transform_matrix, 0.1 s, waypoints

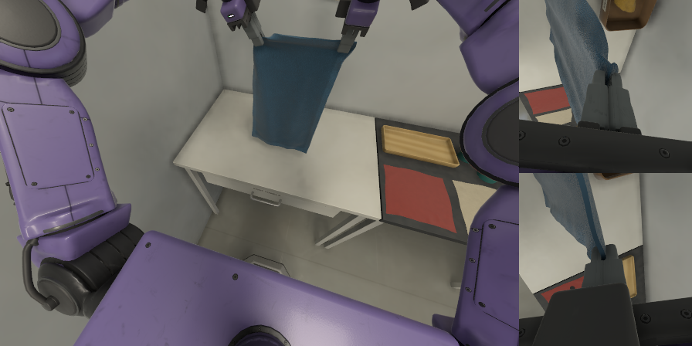R 668 -39 1273, 44 0 -90, 90 0 44, 3. L 670 193 1261, 41 -35 -84, 90 0 44, 5. Base. Head 17 58. Camera 116 20 1474, 51 15 -85, 29 -96 0
right matrix: 0.002 0.899 0.439 0.668 1.000 -0.005 0.005 -0.039 0.006 0.439 -0.899 1.273; gripper: 0.003
left matrix: 0.154 0.900 0.407 0.670 0.937 -0.003 -0.349 0.193 -0.314 0.435 -0.844 1.261; gripper: 0.005
base: 0.000 0.000 0.000
head: 0.296 1.013

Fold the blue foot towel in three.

right matrix: 0.009 0.899 0.439 0.669 1.000 -0.008 -0.003 -0.043 0.001 0.439 -0.899 1.271; gripper: 0.000
left matrix: 0.150 0.900 0.408 0.670 0.940 -0.002 -0.341 0.195 -0.307 0.435 -0.847 1.261; gripper: 0.000
base: -0.001 0.000 0.001
head: 0.295 1.013
